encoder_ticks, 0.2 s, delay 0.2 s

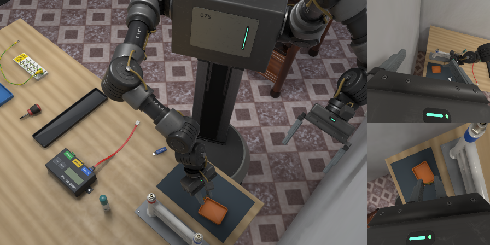R joints 92 0 -114 80 -44 -3 -66, 581 72 132, 21 35 -91, 84 -54 -1, 27. L joints 149 -8 129 127 73 -5 -42, 541 297 472, 71 -37 -60, -46 -89 0, 110. Torso joints 796. Camera 1064 74 1270, -55 -11 -83, -25 97 4
3096,2051,753,2957,1545,2012,1298,27,3746,1958,3519,3496,2880,1988,1570,110,796

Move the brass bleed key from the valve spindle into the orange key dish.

3024,1947,713,2819,1540,2021,1305,1,3745,1958,3520,3497,2880,1987,1568,110,797
